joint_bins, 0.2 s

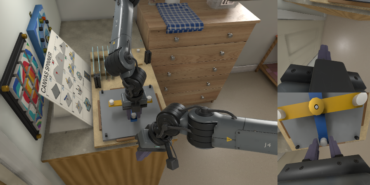R joints 42 2 -98 72 -62 -42 62, 278 46 907, 0 0 -100, -100 0 0, 32. L joints -26 40 -26 115 -5 -56 -39, 294 250 966, 38 0 -93, -93 0 -38, 0. Torso joints 786. Base. Camera 373 506 1572, -16 -65 -74, -98 19 4

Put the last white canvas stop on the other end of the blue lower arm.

130 130 133 137 117 125 137 87 128 128 128 128 128 128 128 0 128 128 128 128
